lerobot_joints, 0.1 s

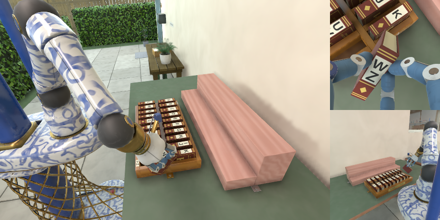R joints 51 33 -1 101 42 58 -14, 455 -275 996, 41 39 -83, 47 -86 -17, 16, tips 0 -25 147, 8 9 142, -8 9 142. Torso joints 579. Base. Camera 429 -666 1430, 8 83 -55, 99 -14 -7
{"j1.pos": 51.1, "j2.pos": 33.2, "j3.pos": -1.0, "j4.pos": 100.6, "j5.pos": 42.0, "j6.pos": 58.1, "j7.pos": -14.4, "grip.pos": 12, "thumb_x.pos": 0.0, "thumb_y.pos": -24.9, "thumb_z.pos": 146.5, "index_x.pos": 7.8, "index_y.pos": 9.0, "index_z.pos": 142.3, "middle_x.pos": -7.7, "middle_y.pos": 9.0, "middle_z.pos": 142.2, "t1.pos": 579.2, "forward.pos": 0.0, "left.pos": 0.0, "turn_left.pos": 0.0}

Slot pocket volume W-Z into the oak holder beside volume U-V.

{"j1.pos": 35.8, "j2.pos": 26.2, "j3.pos": -8.6, "j4.pos": 105.5, "j5.pos": 28.9, "j6.pos": 52.1, "j7.pos": 11.6, "grip.pos": 1, "thumb_x.pos": 0.0, "thumb_y.pos": 0.3, "thumb_z.pos": 133.5, "index_x.pos": 9.5, "index_y.pos": -8.5, "index_z.pos": 138.0, "middle_x.pos": -10.6, "middle_y.pos": -8.7, "middle_z.pos": 138.1, "t1.pos": 579.1, "forward.pos": -0.1, "left.pos": 0.0, "turn_left.pos": 0.0}
